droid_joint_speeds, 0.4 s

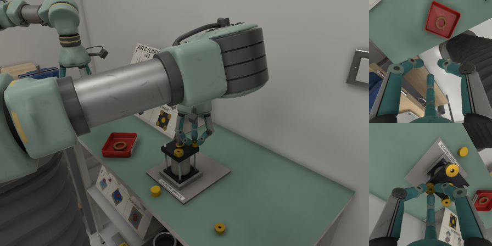R joints 99 26 -109 90 -108 89 113, 539 -130 145, 0 0 -100, -21 98 0, 17, tips 0 -17 147, 15 9 147, -13 8 146. L joints 100 56 -93 122 -118 111 -60, 411 260 219, -1 0 -100, 0 -100 0, 34, tips 0 25 146, 21 -13 147, -22 -13 147. Torso joints 385. Base. Camera 81 -571 566, 60 63 -50, 71 -70 -3

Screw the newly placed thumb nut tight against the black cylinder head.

[0.09, -0.02, -0.10, 0.01, 0.11, -0.07, -1.39, 0.87, 0.000, 0.000, 0.000, 0.001, -0.003, 0.000, 0.003, 0.000, 0.000, 0.00, 0.00, 0.00, 0.01, 0.00, 0.00, 0.00, 0.76, 0.000, 0.000, 0.000, 0.000, 0.000, 0.000, 0.000, 0.000, 0.000, 0.000, 0.000, 0.000, 0.000]
